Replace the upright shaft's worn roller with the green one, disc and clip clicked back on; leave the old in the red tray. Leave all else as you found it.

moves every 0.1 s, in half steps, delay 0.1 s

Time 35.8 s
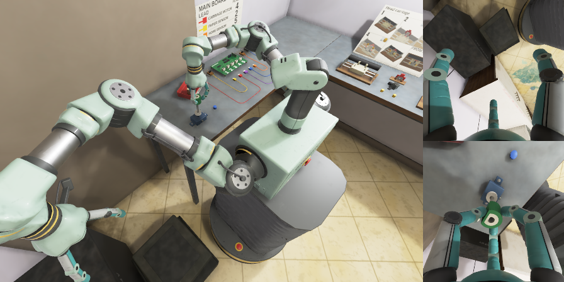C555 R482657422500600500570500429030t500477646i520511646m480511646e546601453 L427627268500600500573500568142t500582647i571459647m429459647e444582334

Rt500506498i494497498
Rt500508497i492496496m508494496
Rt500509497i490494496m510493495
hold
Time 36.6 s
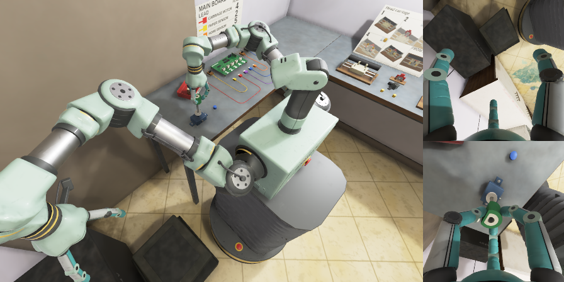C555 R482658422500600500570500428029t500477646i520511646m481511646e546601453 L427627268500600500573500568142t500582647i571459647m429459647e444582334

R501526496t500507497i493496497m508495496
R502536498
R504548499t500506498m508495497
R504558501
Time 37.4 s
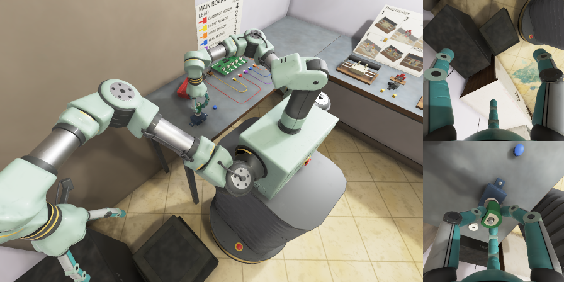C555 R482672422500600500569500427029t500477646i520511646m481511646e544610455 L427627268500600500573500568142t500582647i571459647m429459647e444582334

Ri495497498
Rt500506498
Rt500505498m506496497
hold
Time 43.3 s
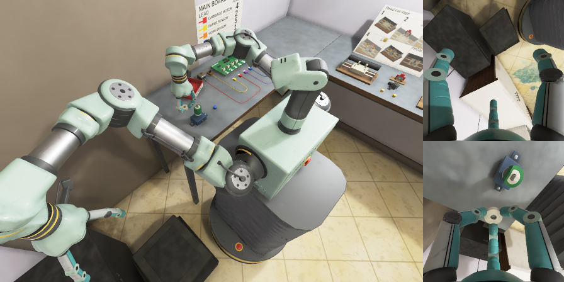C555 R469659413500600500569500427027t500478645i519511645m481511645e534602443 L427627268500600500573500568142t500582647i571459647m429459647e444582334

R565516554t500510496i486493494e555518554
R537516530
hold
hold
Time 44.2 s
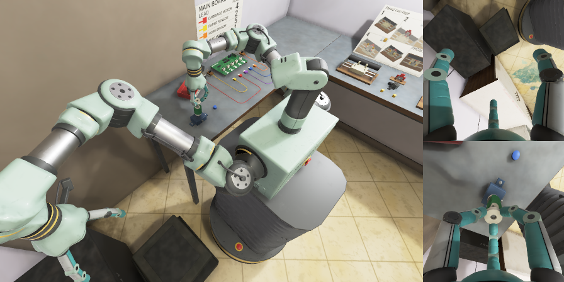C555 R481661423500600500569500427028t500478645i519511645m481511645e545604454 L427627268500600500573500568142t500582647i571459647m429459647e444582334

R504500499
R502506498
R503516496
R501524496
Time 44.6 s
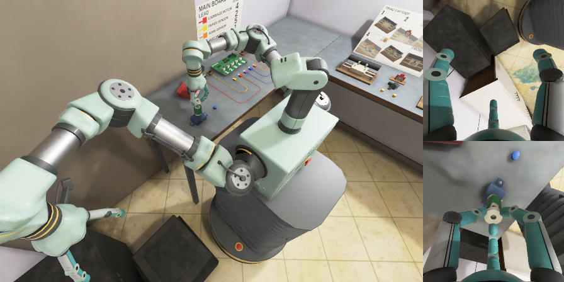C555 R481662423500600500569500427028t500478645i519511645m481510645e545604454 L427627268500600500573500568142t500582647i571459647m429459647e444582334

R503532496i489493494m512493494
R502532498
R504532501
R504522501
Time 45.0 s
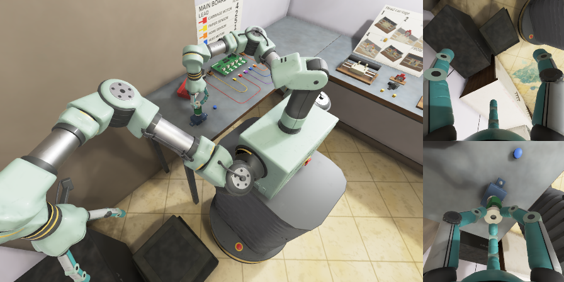C555 R481666423500600500569500427028t500478645i519511645m481510645e544607454 L427627268500600500573500568142t500582647i571459647m429459647e444582334

Rt500510496i487493494m513493494
hold
Rt500511496m514493493
hold
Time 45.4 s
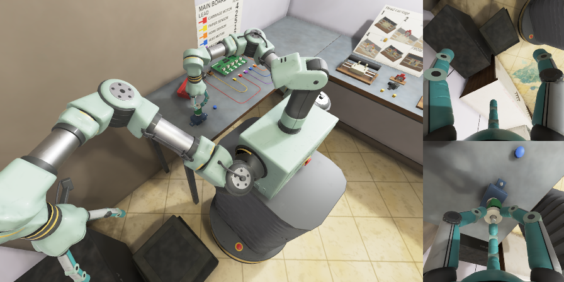C555 R481669423500600500569500427028t500478645i519510645m481510645e544609455 L427627268500600500573500568142t500582647i571459647m429459647e444582334

hold
R502496500t500505498i493496497m507496497
Rt500500499i499500500m500499500
Rt500498500i501501500m499501500
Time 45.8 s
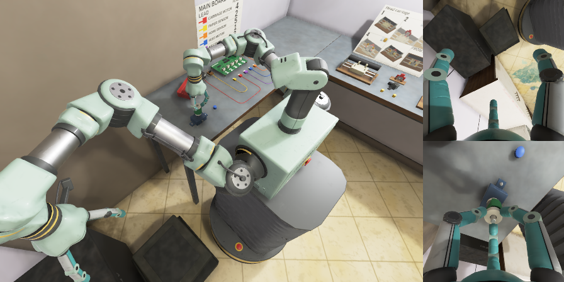C555 R481669423500600500569500427028t500477646i519511645m481511645e544609455 L427627268500600500573500568142t500582647i571459647m429459647e444582334

R502492500t500497500i502501500m498501500
R504478499t500496500i503502500m497502500
R506462501
R519450516i503501500m497502500
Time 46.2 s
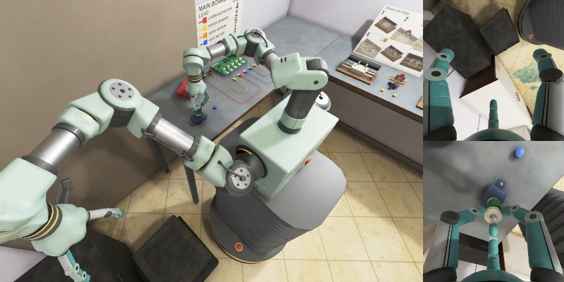C555 R481668423500600500569500427035t500474646i522512646m478512646e544609455 L427627268500600500573500568142t500582647i571459647m429459647e444582334

R536450536t500498500i503501500
R561474561t500498501i503502501m498502501
R582502581
R596530594m498501501
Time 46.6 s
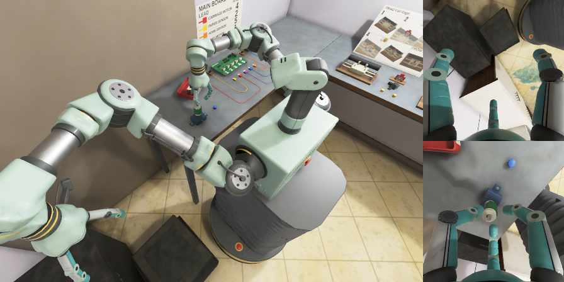C555 R486662428500600500569500427041t500471646i525514646m475514646e549604456 L427627268500600500573500568142t500582647i571459647m429459647e444582334

R599546597
R584568582
R564586559
R538588534
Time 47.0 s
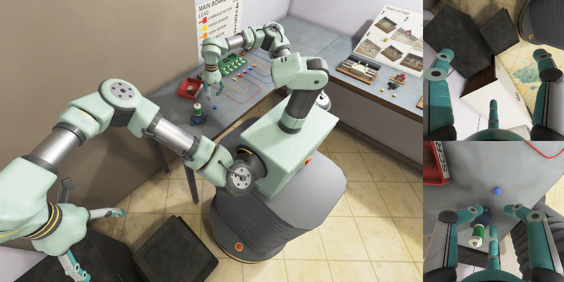C555 R500669442500600500569500427043t500470647i525515647m474515647e565608465 L427627268500600500573500568142t500582647i571459647m429459647e444582334

R521576516
R509548506
hold
hold
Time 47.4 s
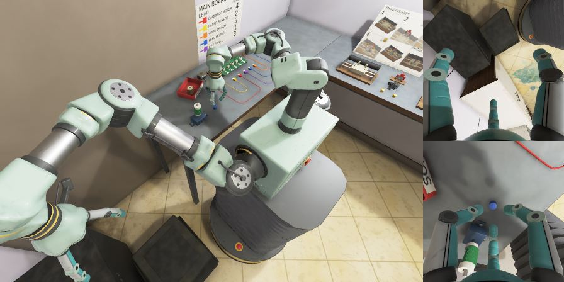C555 R503681445500600500569499427043t500470647i525515647m474515647e570616469 L427627268500600500573500568142t500582647i571459647m429459647e444582334

hold
hold
R504510501
R504522501
R504540501
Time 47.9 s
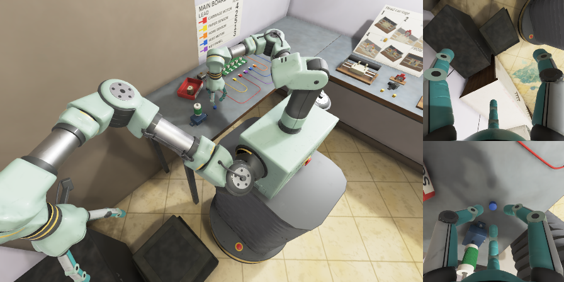C555 R503681445500600500569500427043t500470647i525515647m474515647e570616469 L427627268500600500573500568142t500582647i571459647m429459647e444582334

R504552501
R502550500
R502540500
R502524500
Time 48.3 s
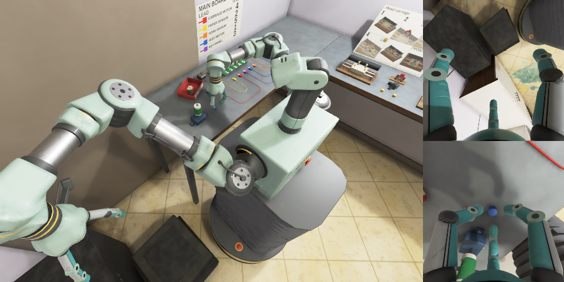C555 R503688445500600500569499427043t500470647i525515647m474515647e569621469 L427627268500600500573500568142t500582647i571459647m429459647e444582334

hold
hold
hold
hold
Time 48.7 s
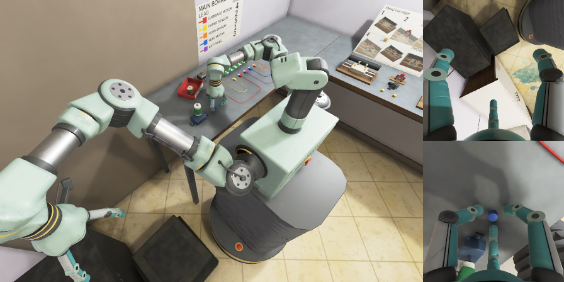C555 R503691445500600500569500427043t500470647i525515647m474515647e569623469 L427627268500600500573500568142t500582647i571459647m429459647e444582334

R502500498t500504500i496498500m504498500
Rt500505500m505498500
Rt500505500i496497500m505498500
R502500500t500505500i496497500m505497500
Rt500505500i496497500m505497500
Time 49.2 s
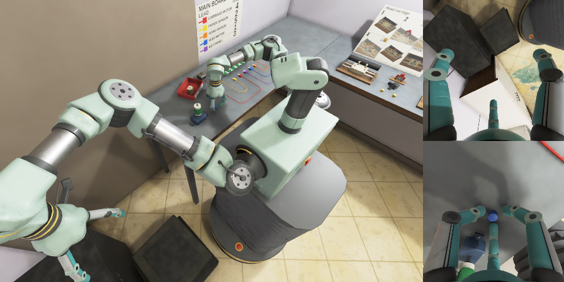C555 R503692445500600500569500427034t500475647i522512647m479513647e569623469 L427627268500600500573500568142t500582647i571459647m429459647e444582334

Rt500505500i495498500
Rt500505500i495498500m505497500
Rt500505500i495498500m505497500
Rt500505500i496497500m505497500
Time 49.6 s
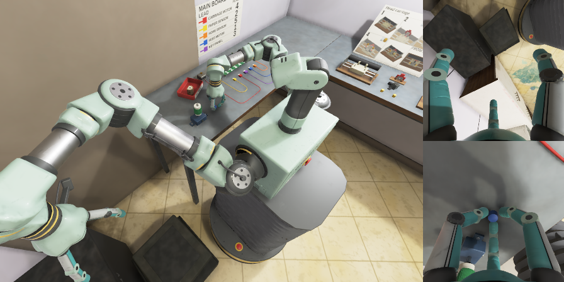C555 R503692445500600500569500427022t500481647i517510647m484510647e569623469 L427627268500600500573500568142t500582647i571459647m429459647e444582334

Rt500505500i496497500m505497500
Rt500503500i495497500m503498500
R504494499t500503499i496498498m504497498
R504482499t500506497i492496495m508495495
R504464499t500507496i491495494m510495494
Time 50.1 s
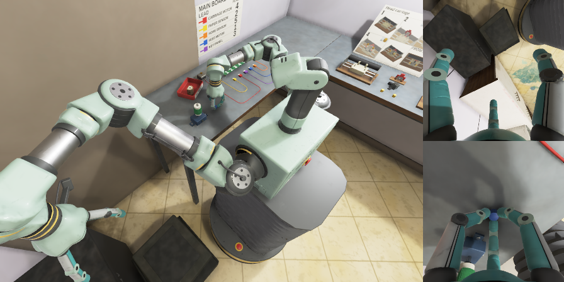C555 R503692445500600500569500427015t500484647i514508648m486508648e569623469 L427627268500600500573500568142t500582647i571459647m429459647e444582334

R502432500i492495495m509495495
R502404500
R500378498
R499364494
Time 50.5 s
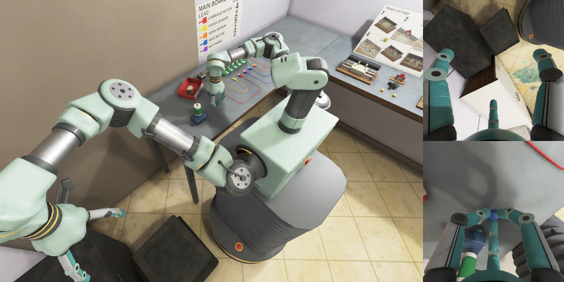C555 R503684445500600500569500427014t500485646i514508646m487507647e570618469 L427627268500600500573500568142t500582647i571459647m429459647e444582334

R482366478
R463378458
R438412433
R419446413
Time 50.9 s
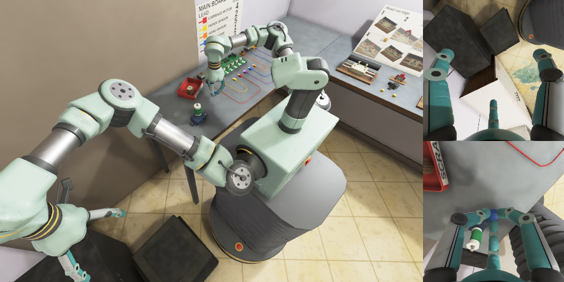C555 R501665443500600500569500427014t500485646i514508646m487507647e568606466 L427627268500600500573500568142t500582647i571459647m429459647e444582334

R409474403
R411492405
R430504423
R452514446
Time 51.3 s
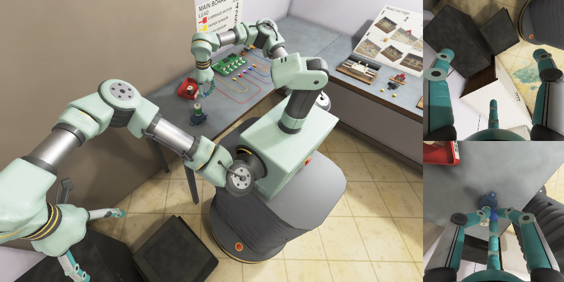C555 R488658430501600500569499427014t500485646i514508646m487507647e553602458 L427627268500600500573500568142t500582647i571459647m429459647e444582334

R475516471
hold
R499504496
hold
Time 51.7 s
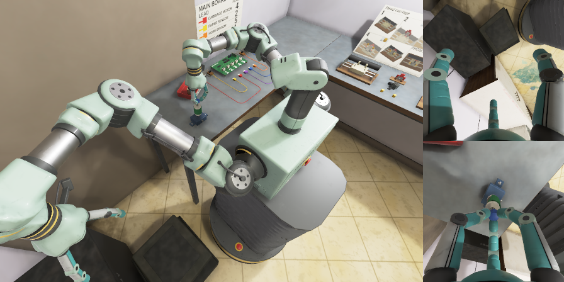C555 R481661424501600500569499427014t500485646i514508646m487507647e545603453 L427627268500600500573500568142t500582647i571459647m429459647e444582334

hold
hold
hold
R502504498
R501510496
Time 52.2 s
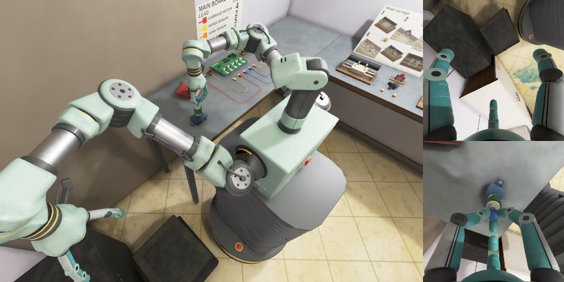C555 R481661423500600500569500427014t500485646i514508646m487507647e545603453 L427627268500600500573500568142t500582647i571459647m429459647e444582334

R499514496
R501516496
R500516498
R502516498
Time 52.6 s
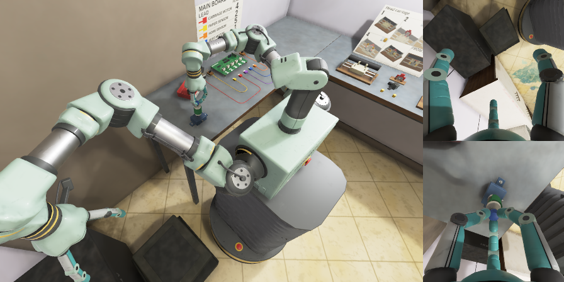C555 R481663423500600500569500427014t500485646i514508646m487507647e545604453 L427627268500600500573500568142t500582647i571459647m429459647e444582334

R504512501
hold
hold
hold
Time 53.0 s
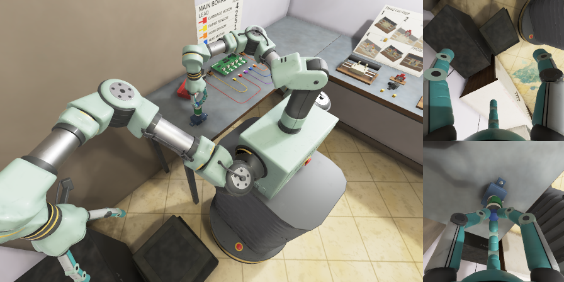C555 R481665423500600500569500427014t500485646i514508646m487507647e544606454 L427627268500600500573500568142t500582647i571459647m429459647e444582334

Rt500509496i490494495m511493494
Rt500516491i481489488m519488487
R502502498500494500500t500523486i472484479m528484478
R502506498500486500500t500523486m528484478
R502508498500478500500i472483479
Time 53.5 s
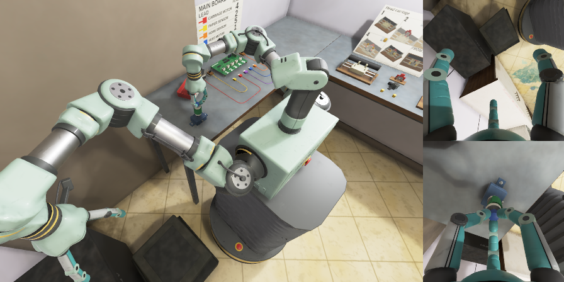C555 R481665423500600500569500428012t500486646i513508646m488507646e544606454 L427627268500600500573500568142t500582647i571459647m429459647e444582334

R504512499500474500500
R504514501500472500500m527485480
R504518501500470500500
R504520501500472500500
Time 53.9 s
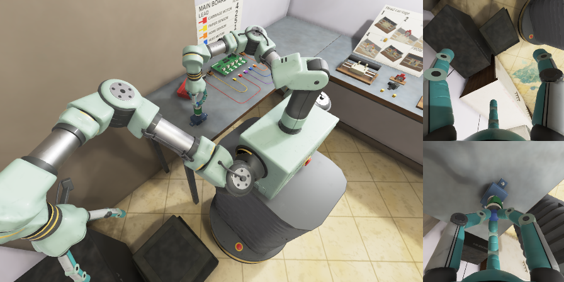C555 R481666423500600500578500437012t500486645i512509646m488506645e544606454 L427627268500600500573500568142t500582647i571459647m429459647e444582334

R502522500500474500500i474481480
hold
Ri474482480m528486479
hold
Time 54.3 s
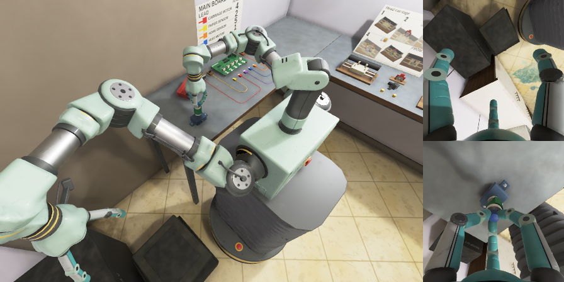C555 R481667423500600500585500447011t500486645i512509645m488505645e544606454 L427627268500600500573500568142t500582647i571459647m429459647e444582334

R504516501
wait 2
R504508501
R504502501
R504496501
R504490501
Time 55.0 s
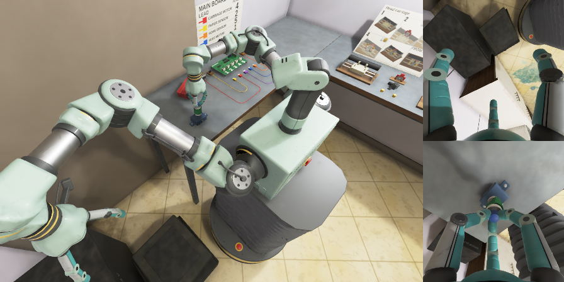C555 R481667423500600500586500448011t500486645i511510645m488504644e544606454 L427627268500600500573500568142t500582647i571459647m429459647e444582334

R504490501
hold
hold
hold
Rt500512494i486490491m515493491
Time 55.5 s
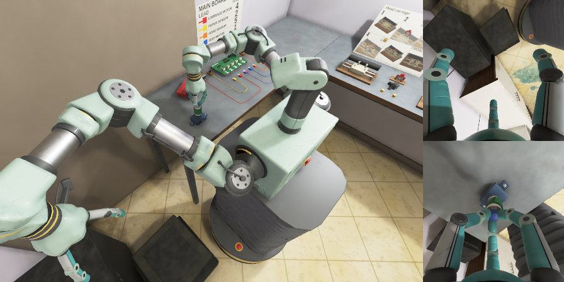C555 R481666423500600500586500448012t500486646i511510646m488505645e544605454 L427627268500600500573500568142t500582647i571459647m429459647e444582334

R504498501t500501500i499500500m501500500
Rt500499500i501501500m499501500
R504496501t500498500i502501500m498501500
R502484498t500497499i503501499m498501499
R504464499t500492500i508503500m493505500
R509432496t500482500i515507501m484511501
R522408492t500476501i521510501m479514501
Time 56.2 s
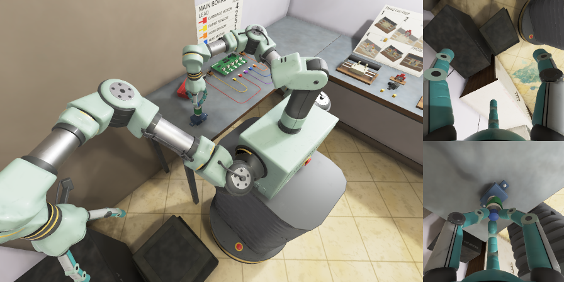C555 R481664423500600500586500448021t500481646i515512645m484507645e545604453 L427627268500600500573500568142t500582647i571459647m429459647e444582334

R546402483500498500500i518508501
R568410475m490507500
R575432472
R566452476
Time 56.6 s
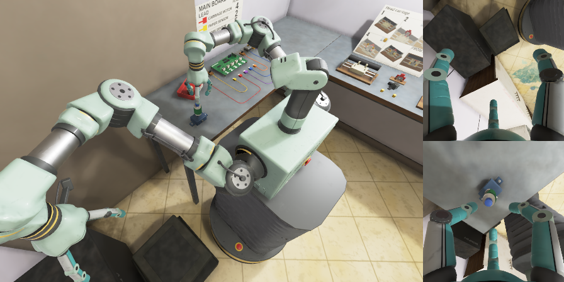C555 R485651421500600500586500449066t500458647i535521647m464520646e549596452 L427627268500600500573500568142t500582647i571459647m429459647e444582334

R544472486
R524486492
hold
hold
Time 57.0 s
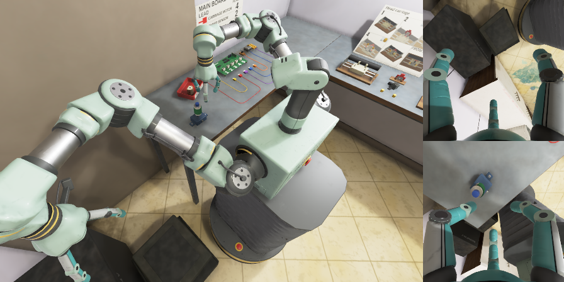C555 R493646418500600500586500449069t500457647i537522647m463521646e554592453 L427627268500600500573500568142t500582647i571459647m429459647e444582334

hold
hold
hold
hold
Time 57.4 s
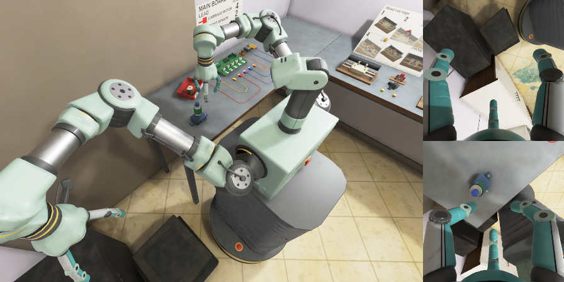C555 R493645418500600500586500449069t500457647i537522647m463521646e554592453 L427627268500600500573500568142t500582647i571459647m429459647e444582334

hold
hold
hold
hold
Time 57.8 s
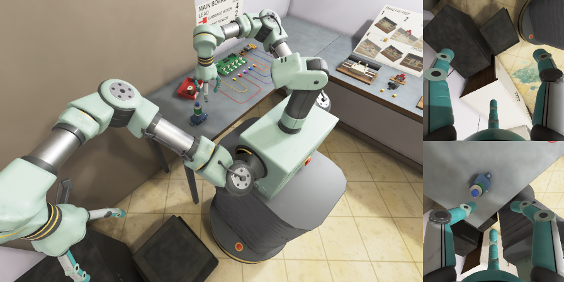C555 R493645418500600500586500449069t500457647i537522647m463521646e554592453 L427627268500600500573500568142t500582647i571459647m429459647e444582334

done
